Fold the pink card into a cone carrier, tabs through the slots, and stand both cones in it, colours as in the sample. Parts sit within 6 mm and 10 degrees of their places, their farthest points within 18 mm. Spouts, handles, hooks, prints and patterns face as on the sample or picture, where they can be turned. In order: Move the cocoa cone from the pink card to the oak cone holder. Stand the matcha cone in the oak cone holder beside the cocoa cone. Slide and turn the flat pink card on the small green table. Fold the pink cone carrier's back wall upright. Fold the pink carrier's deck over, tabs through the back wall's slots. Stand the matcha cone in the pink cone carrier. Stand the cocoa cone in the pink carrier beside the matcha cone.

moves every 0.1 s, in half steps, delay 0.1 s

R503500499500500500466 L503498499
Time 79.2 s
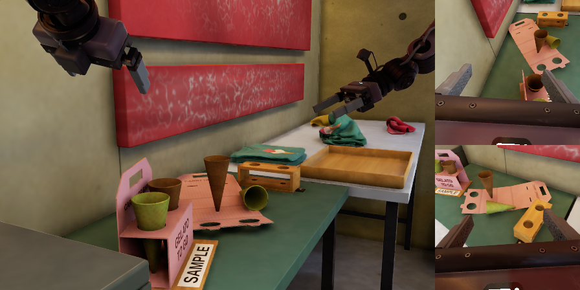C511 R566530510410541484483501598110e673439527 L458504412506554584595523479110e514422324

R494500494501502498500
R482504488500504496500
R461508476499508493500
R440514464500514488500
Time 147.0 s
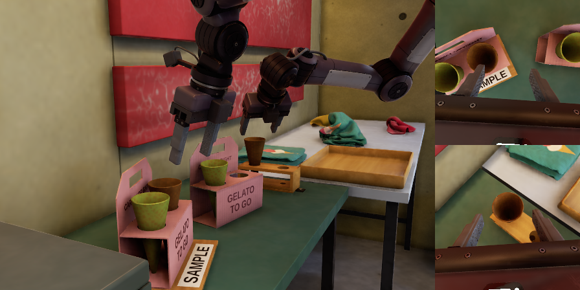C511 R526544523484573566597498525076e614511526 L487540430473594521562500579070e544469352

hold
R502508505500502500497
R499516513502502501496
R496524523502500501500
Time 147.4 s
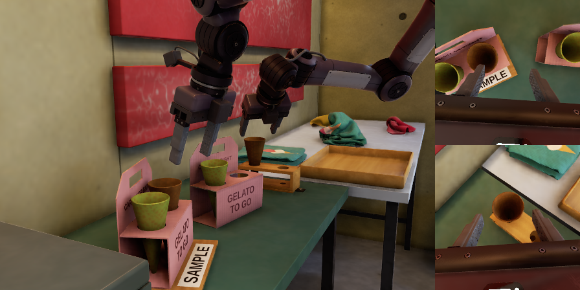C511 R525545524485573567597498524076e614510527 L487540430473594521562500579070e544469352

R495532529
R495532529500500500497
R496528528
R497522521500500500497
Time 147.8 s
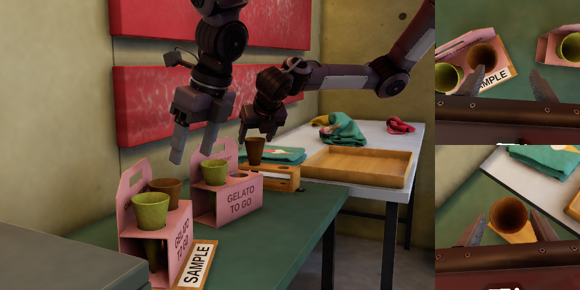C511 R524552530485573567597498524069e613508530 L487540430473594521562500579070e544469352

R498516515
R501508507499498502497
R503502504
R502498501500500500497
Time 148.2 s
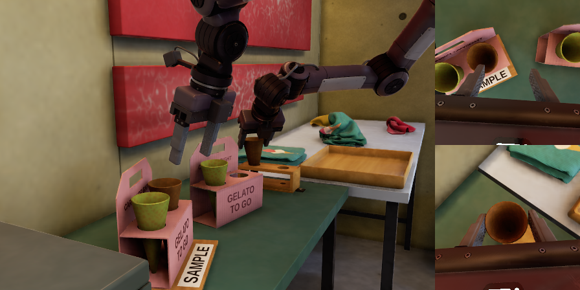C511 R523555533484573567597498525063e613507531 L487540430473594521562500579070e544469352

R503498499
R503498499500500500497
hold
hold
hold
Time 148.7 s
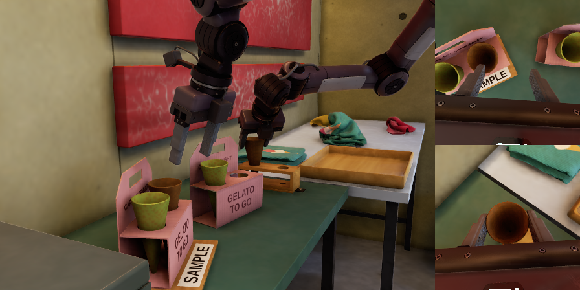C511 R523555533485573567597498525059e614507531 L487540430473594521562500579070e544469352

hold
R501484498
R501466498
R503450499
R504440497
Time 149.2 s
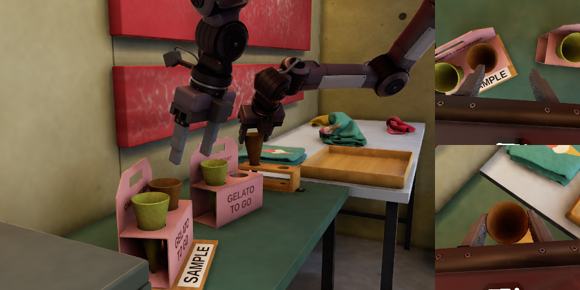C511 R523550532485573567597498525059e614508530 L487540430473594521562500579070e544469352

R499436486500496500500
R496440466500490500500
R494452437500482500500
R490464412499474502500
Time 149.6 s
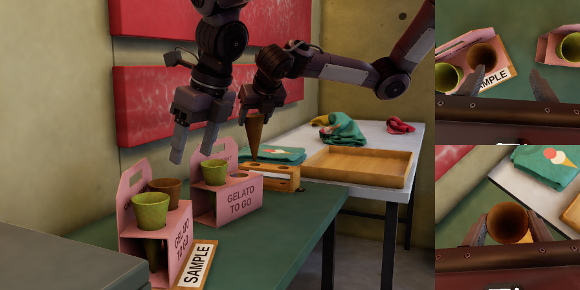C511 R522536525479573565595498532059e613510526 L487540431473594521562500579070e544469352

R488470402501472503500
R487472401501472503500
R478478401499470502500
R470486406500470500500
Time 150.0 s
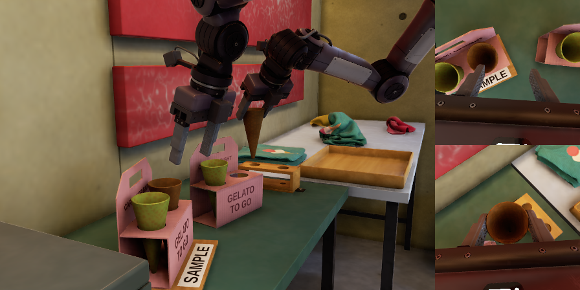C511 R518530503464573559585500552059e608511520 L487540430473594521562500579070e544469352

R462498412500472500500
R457506421499476502500
R465508444499480502500
R477506467497486501500
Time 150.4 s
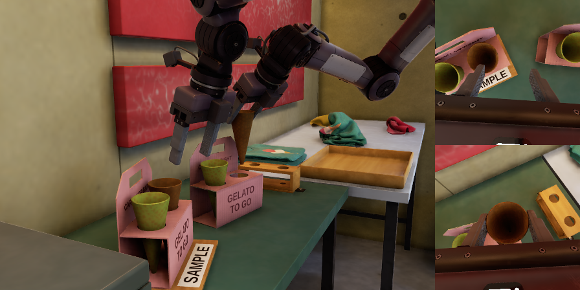C511 R510531487455572552575500566059e601509516 L487540430473594521562500579070e544469352

R490504485
hold
hold
R503498502
hold
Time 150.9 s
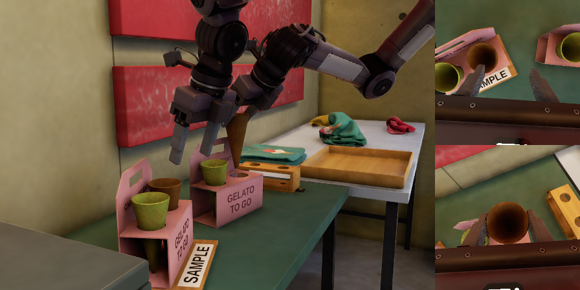C511 R508532484453573549572500569059e598508514 L487540430473594521562500579070e544469352

hold
hold
R503498502
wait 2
R505512503502500501500
R508528502
R506546501501500498500
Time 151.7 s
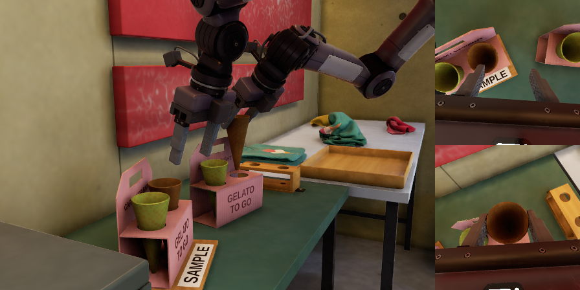C511 R508534484452572550572500569059e598508515 L487540430473594521562500579070e544469352

R506556501
R504562500
R504560500
R503550502
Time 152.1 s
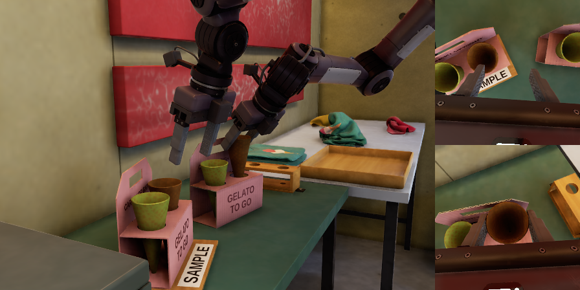C511 R509548484453573550572499569059e597505518 L487540430473594521562500579070e544469352

R502536501
R503526499
R503518499500500500510
R503508502
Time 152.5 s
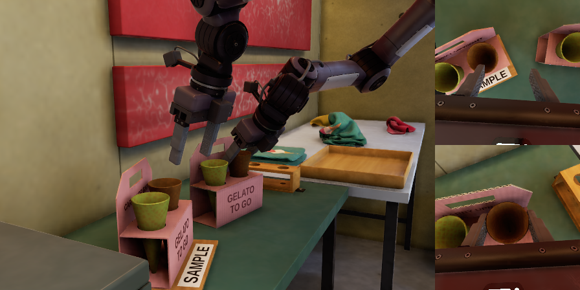C511 R509555484453573551573499569059e596504519 L487540430473594521562500579070e544469352

hold
hold
hold
hold
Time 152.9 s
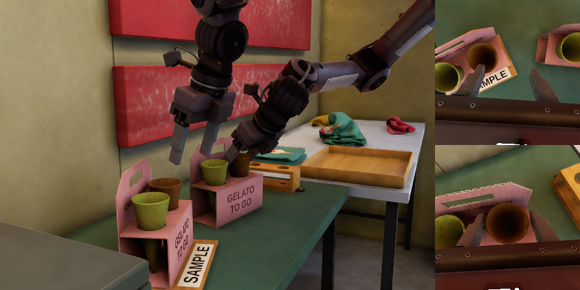C511 R509555484453573550573499569069e596504519 L487540430473594521562500579070e544469352

R508490493
R515476485499500502526
R525458475
R531444469
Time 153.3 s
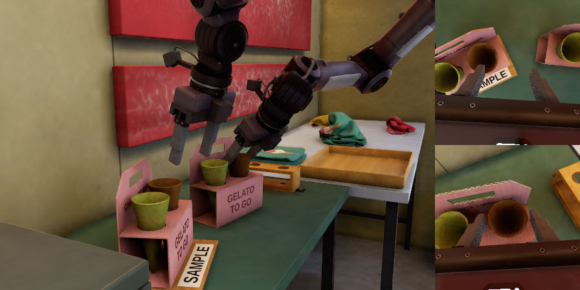C511 R512550481453573550572500569069e598506518 L487540430473594521562500579070e544469352

R532434467
R529430473
R522444480
R515464490
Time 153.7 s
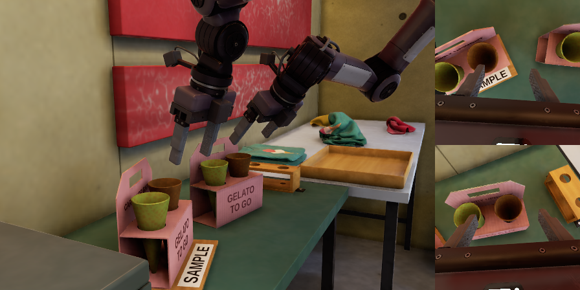C511 R518537475453573550572500569095e601510513 L487540430473594521562500579070e544469352

R509482496
R504494500
hold
hold
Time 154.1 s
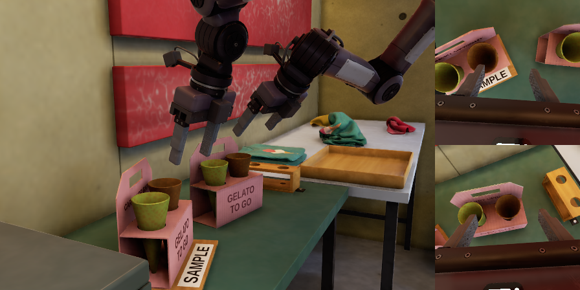C511 R519535474453573550572500569095e601511512 L487540430473594521562500579070e544469352

hold
hold
hold
hold
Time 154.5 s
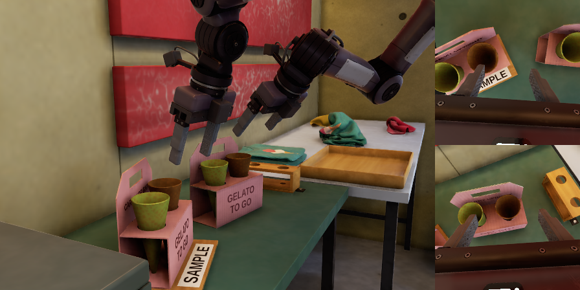C511 R519535474453573550572500569095e601511512 L487540430473594521562500579070e544469352

hold
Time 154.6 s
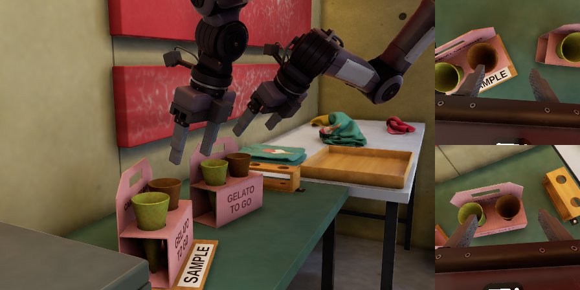C511 R519535474453573550572500569095e601511512 L487540430473594521562500579070e544469352

R502498501
done
